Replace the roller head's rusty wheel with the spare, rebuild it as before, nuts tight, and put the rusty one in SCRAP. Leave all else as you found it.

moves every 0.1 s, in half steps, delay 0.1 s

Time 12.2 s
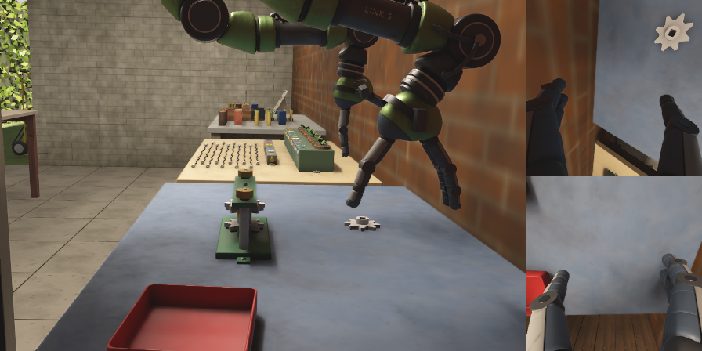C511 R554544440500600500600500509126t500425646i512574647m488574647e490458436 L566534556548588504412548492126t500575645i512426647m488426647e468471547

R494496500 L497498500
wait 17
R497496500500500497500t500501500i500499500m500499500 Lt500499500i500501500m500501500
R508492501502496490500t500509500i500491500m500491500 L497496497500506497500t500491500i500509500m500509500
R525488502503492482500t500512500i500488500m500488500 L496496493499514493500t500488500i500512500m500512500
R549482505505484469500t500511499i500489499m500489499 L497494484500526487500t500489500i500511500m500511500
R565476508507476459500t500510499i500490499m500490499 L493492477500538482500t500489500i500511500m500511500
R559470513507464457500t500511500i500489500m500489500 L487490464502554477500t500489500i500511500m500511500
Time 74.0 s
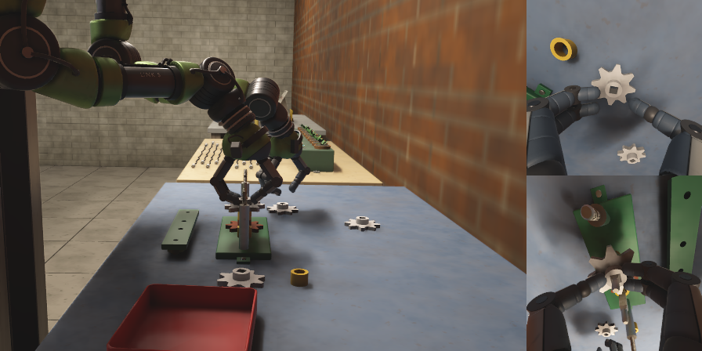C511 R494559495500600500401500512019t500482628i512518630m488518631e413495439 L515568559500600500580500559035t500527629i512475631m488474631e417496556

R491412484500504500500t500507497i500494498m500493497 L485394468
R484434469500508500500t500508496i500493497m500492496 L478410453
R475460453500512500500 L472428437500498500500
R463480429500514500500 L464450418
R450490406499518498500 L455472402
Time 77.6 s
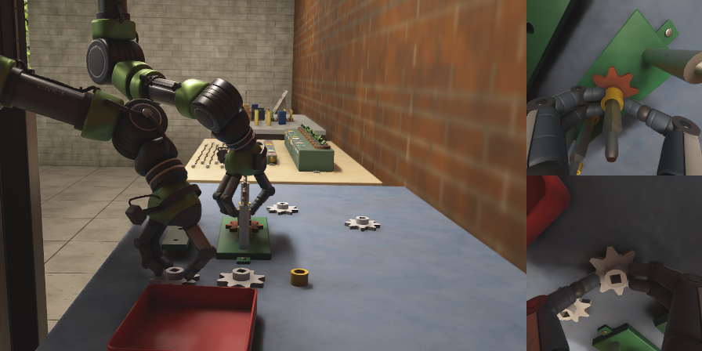C511 R469579445500600500417501555035t500473629i512525630m488525630e379486434 L494571509500600500579500562017t500517628i512481630m488483631e418496556

R498482501 L497478500
R500456503 L497454500
R500426503 L497428500
R502398509 L498408501
R503386513500502500500 L498398501
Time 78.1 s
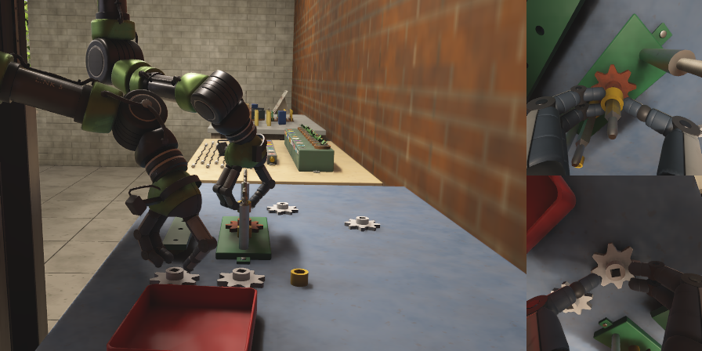C511 R469574445501600500417501555035t500473629i512526630m488525630e377485433 L494566509500600500579500562018t500517628i512481630m488483631e417496556

R507386523 L497402505
R512392535 L492414515m500506497
R517410551 L486436530t500493497i500506498m500507497
R525430568 L480460547
R532454589501502502500 L472480569t500495498i500505498m500505497
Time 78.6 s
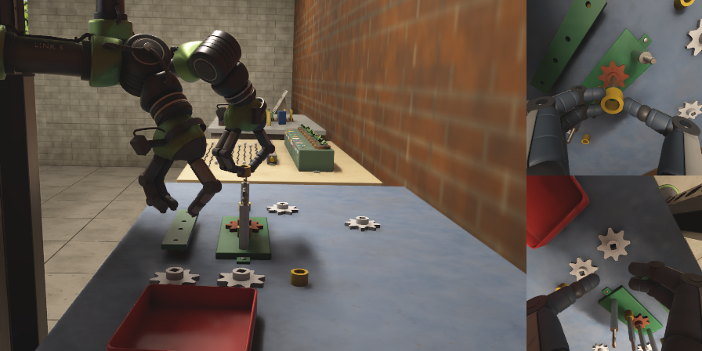C511 R471553450501600500417501556035t500473629i512526630m488525630e377484428 L493548511500600500579500562018t500517628i512481630m488483631e415496558

R540474608 L462492594
R546488624 L453496614m500506497
R548496633500502500500 L447498628502502499500
R549498637 L443500636
R551498638 L442502637
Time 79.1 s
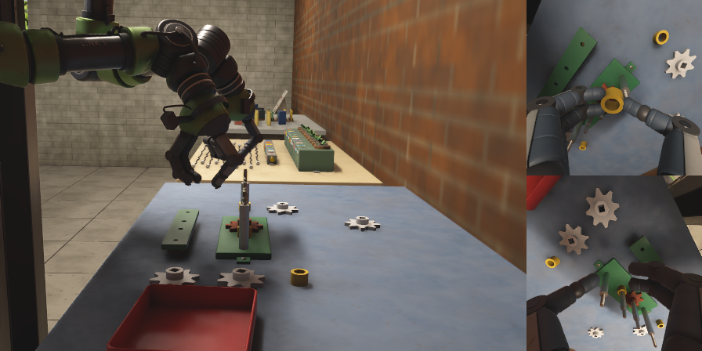C511 R478547467500600500418500557035t500473629i512526630m488525630e396491427 L487546526500600500579501562018t500517628i512481630m488483631e402494567

R551498638 L444516628500502500500
R551498638500502500500 L451540608
R547500628 L461566584t500494497i500506498m500507497
R543502614 L473584560502502499500t500495498i500505498m500506497
R535512589 L481596540
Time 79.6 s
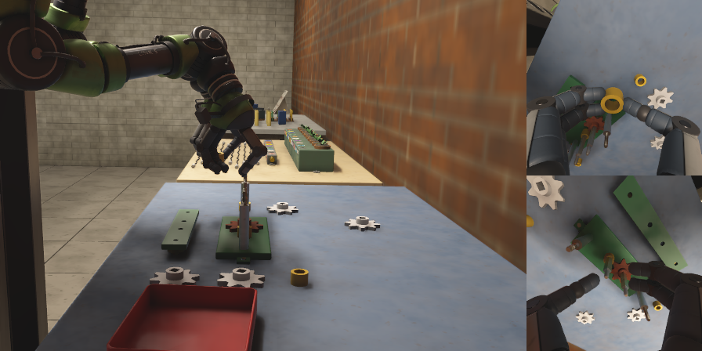C511 R488547496501600499418501558035t500473629i512526630m488525630e417496442 L476550552499600499580501560017t500517628i512481630m488483631e381488568

R525528563 L487602527
R514550538 L490604516
R506572519 L495602510t500494497i500506498m500507497
R501590507 L495588504t500493496i500507497m500507496
R500604500 L496570501t500492496m500508496
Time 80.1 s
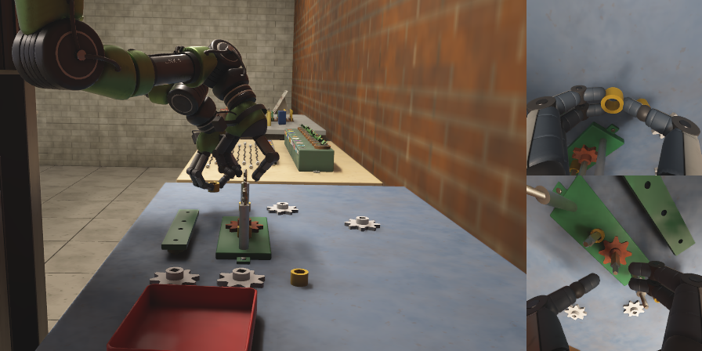C511 R494554509500600499418501558035t500473629i512526630m488525630e425496452 L474570558500600500580500560018t500517629i512481630m488483631e380488564

R499604498 L497546500
R497590497 L497524500500502500500t500496498i500505498m500506497
R499568498
R499542498
R499524498 L499500498
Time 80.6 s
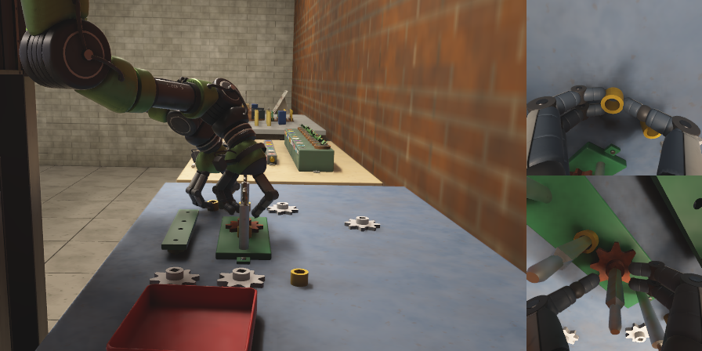C511 R494572509500600499418501558035t500473629i512526630m488525630e427495454 L474579558500600500580500559018t500517628i512481630m488483631e382489563

hold
hold
hold
hold
Rt500508500i500492500m500492500 Lt500498499i500502499m500503498
Rt500501500i500499500m500499500 Lt500499500i500501500m500501500
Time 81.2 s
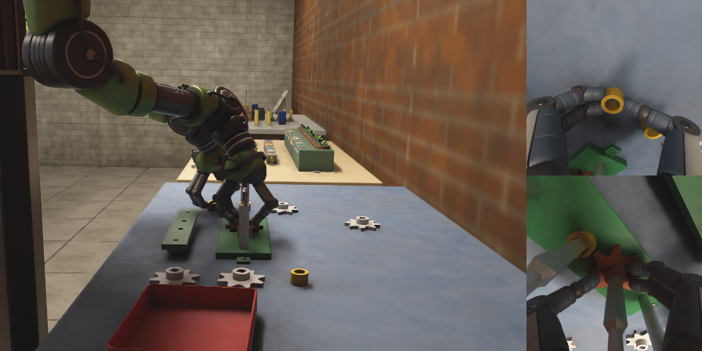C511 R494575509501600500418501558035t500473629i512525630m488525630e427495455 L474579558500600500581500559018t500517628i512481630m488483631e382489563

Rt500504498i500497499m500497499 Lt500501500i500498500m500498500
Rt500505500i500495500m500495500 Lt500503500i500497500m500497500
Rt500504501i500496501m500495501 Lt500504500i500496500m500496500
Rt500503502i500496501m500496501 Lt500507500i500493500m500492500
Rt500501500i500499500m500499500 Li500496500
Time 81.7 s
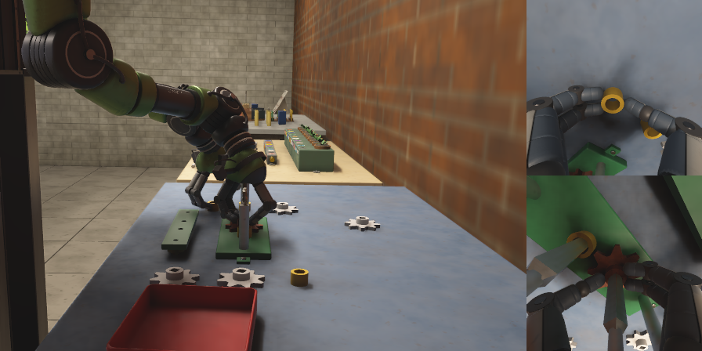C511 R494575509501600500418501558021t500480629i512519631m488519631e427495455 L474579558500600500581500559025t500521629i512478631m488480631e382489563

Rt500504497i500498498m500497498
Rt500507495i500496497m500495497
Rt500508495i500495497 Lt500501501
R499494498t500508496i500494498m500493497
R499482498
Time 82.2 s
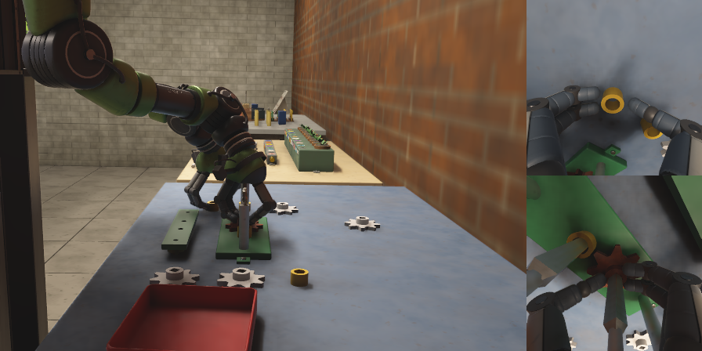C511 R494575509501600500418501558019t500482628i512518630m488518630e427495455 L474580558500600500581500559035t500526629i512474631m488474631e382489563

R499462498t500505498i500495499m500495498
R497438500
R497420500 L499492498
R497408500m500494497 L497480500
R499404498 L500454500
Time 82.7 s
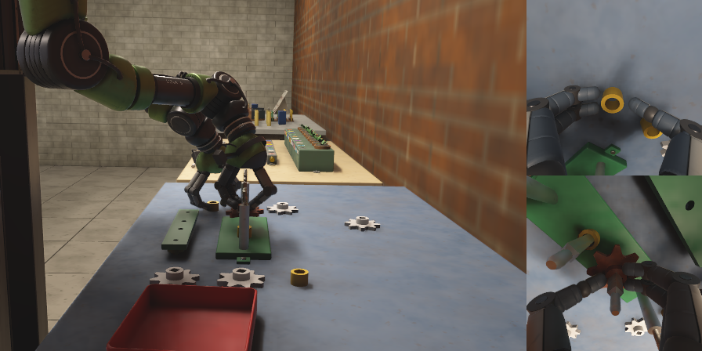C511 R494566509501600500418501558019t500482628i512518631m488518631e426495453 L474579558500600500581500559035t500527630i512474631m488474631e382489563

R499404498t500506498 L502422499500504500500
R498410494500506500500t500507497i500494497m500493497 L506394498500506500500
R497420487500512500500t500508496m500492496 L513380494500508500500
R495440473500520500500 L523380490500508500500
R493460458500524500500i500493497 L535388486500508500500
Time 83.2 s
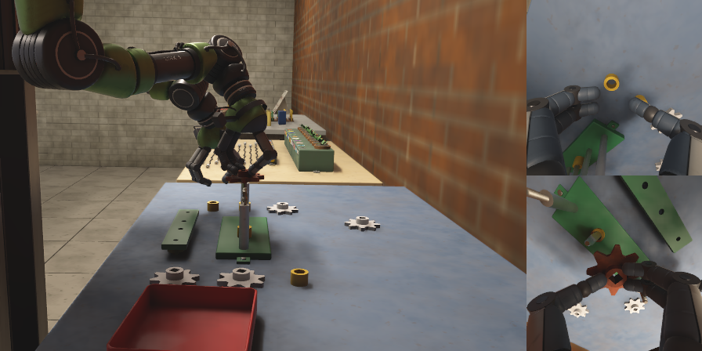C511 R494549508501600500420501561018t500483628i512518631m488518631e425496452 L475563558500600500582500557035t500527630i512474631m488474631e379487563

R492478438500528500500m500491496 L554406480500508500500
R490490418500534500500 L574430473500508500500
R488496400501540502500 L596456465500508500500
R486498385500546500500 L617476458500508500500
R484500377498550501500 L633488452500508500500
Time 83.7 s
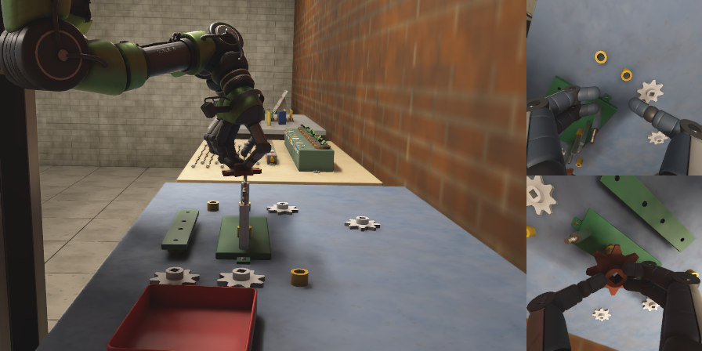C511 R492545495500600500435500576018t500483628i512518631m488518631e421496447 L488548554500600500585500552035t500527630i512474631m488474631e386490563

R481500371498552501500 L641496450500508500500
R480500369498552501500 L646496448500510500500
R480500369500552500500 L647498450500510500500
R480498369499552498500 L647496450500510497500
R480498369499552498500 L644496450500510497500
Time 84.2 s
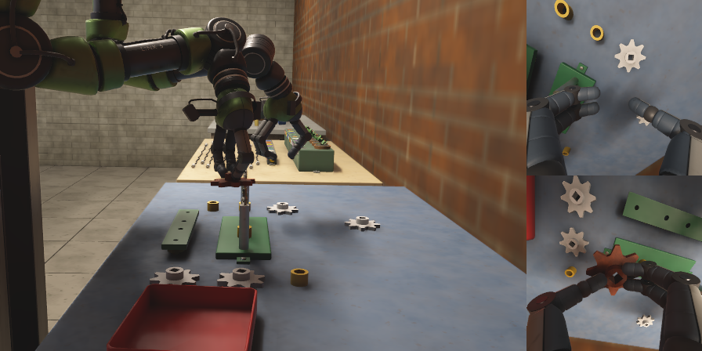C511 R489545470500600501464499593018t500483628i512518631m488518631e411495440 L516547544499600500588501547035t500527630i512474631m488474631e414496557

R478498371497552500500 L644496450500510497500
R480500372498552501500 L644498450499510498500
R481500371498552501500t500507497i500492496m500491495 L638508452499510498500
R481500371498552501500 L627526457499508498500
R481500371497552500500 L603548464500508500500
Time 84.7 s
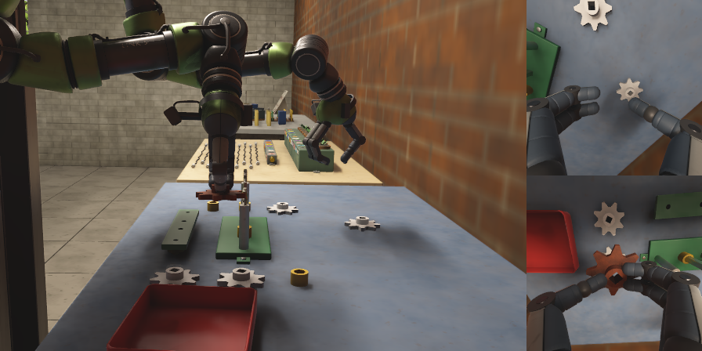C511 R486545445500600501499499600018t500483628i512518631m488518631e402494440 L544548535500600500591500541035t500527630i512474631m488474631e441493550

R481498371497552500500 L577572473500508500500
R481500371497552500500 L551588483500508497500
R481500371500552500500 L529598491500506497500
R482512378499550498500 L515592495500506497500
R484528392497548500500 L506574498
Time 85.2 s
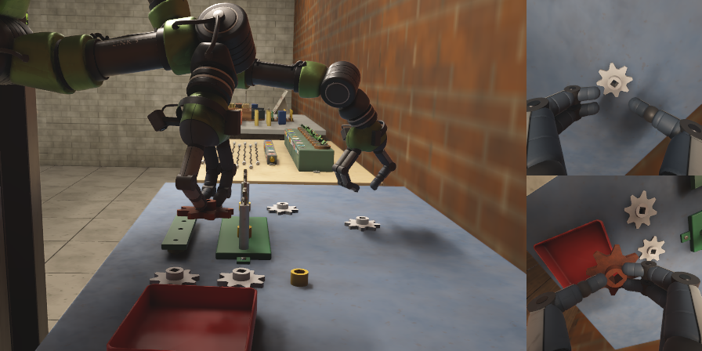C511 R482545420500600501533499594018t500483628i512518631m488518631e402494447 L557563530499600501593500537035t500527630i512474631m488474631e459486545

R487550414497544500500 L500550500499504498500
R491566437498540501500
R492578457498538501500
R495582473498536501500
R495574485500532500500
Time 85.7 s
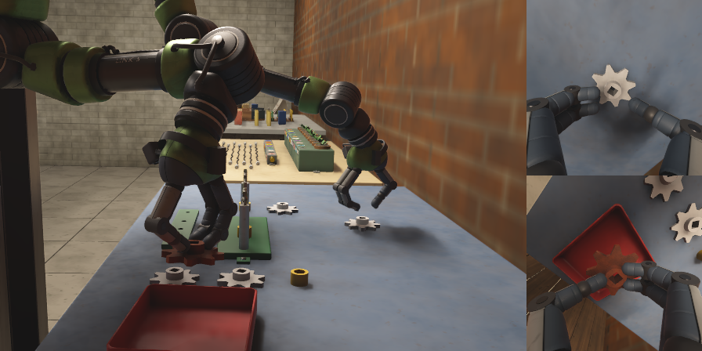C511 R480556405500600501559500581018t500483628i512518631m488518631e409495450 L558571530500600500594500535035t500527630i512474631m488474631e463483544

R498558494499526498500
R497538497
R497522500t500505499i500493497m500492496
R497508500500504500500t500504500i500494497m500493496
hold
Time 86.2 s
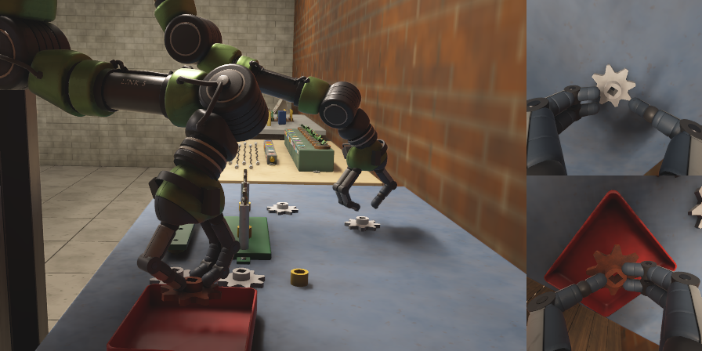C511 R480566404500600500569500572018t500482629i512518631m488518631e413496448 L558571530500600500594500535035t500527630i512474631m488474631e463483544

R498498501t500505498i500495497
hold
hold
hold
R500508482 L497516500
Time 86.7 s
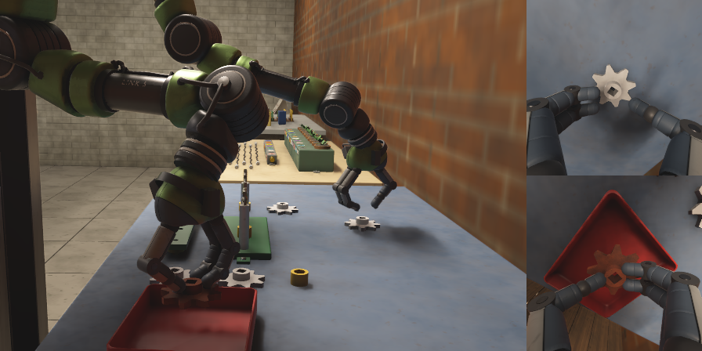C511 R480566404500600501570500572019t500481629i512517630m488517630e413496448 L558571530500600500594500535035t500527630i512474631m488474631e463483544

R501518465 L497534500
R500542463499500498500 L497544500
R500558476 L497542500
R499560490t500506497 L497530500
R499544498t500507496i500494497m500493496
